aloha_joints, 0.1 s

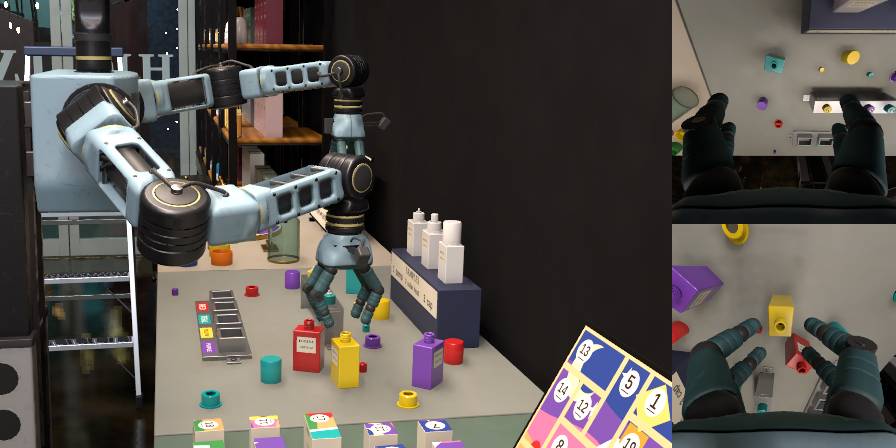R joints 38 60 -40 108 -111 99 26, 444 -309 113, -1 0 -100, -99 -16 0, 44, tips 19 -32 130, 19 29 130, -19 29 130, -19 -29 130. L joints 98 39 -88 79 -85 98 -49, 548 210 258, 0 0 -100, 0 -100 0, 112, tips 19 66 131, 19 -66 131, -19 -66 131, -19 66 131. Torso joints 795. Base. Camera 183 -1659 523, 18 97 -19, 98 -18 2
[1.705, 0.679, -1.531, 1.385, -1.491, 1.710, -0.858, 1.00, 0.019, 0.066, 0.131, 0.019, -0.066, 0.131, -0.019, -0.066, 0.131, -0.019, 0.066, 0.131, 0.663, 1.044, -0.691, 1.890, -1.946, 1.735, 0.458, 0.40, 0.019, -0.032, 0.130, 0.019, 0.029, 0.130, -0.019, 0.029, 0.130, -0.019, -0.029, 0.130, 0.795, 0.000, 0.000, 0.000]

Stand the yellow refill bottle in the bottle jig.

[1.704, 0.679, -1.532, 1.384, -1.491, 1.710, -0.858, 1.00, 0.019, 0.066, 0.131, 0.019, -0.066, 0.131, -0.019, -0.066, 0.131, -0.019, 0.066, 0.131, 0.659, 1.046, -0.692, 1.895, -1.948, 1.730, 0.461, 0.56, 0.019, -0.040, 0.131, 0.019, 0.040, 0.131, -0.019, 0.040, 0.131, -0.019, -0.039, 0.131, 0.795, 0.000, 0.000, 0.000]
